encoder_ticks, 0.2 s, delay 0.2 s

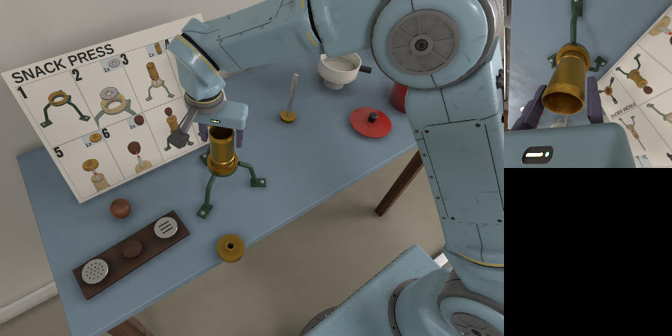R joints -13 33 10 91 -24 65 52, 572 177 170, 0 0 -100, 72 70 0, 61. Torso joints 482. Camera 171 380 678, 46 -37 -81, -58 -82 5
1904,2425,2156,3089,1775,2793,2641,61,482

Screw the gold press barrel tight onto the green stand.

1992,2408,2310,3151,1684,2767,2135,61,482
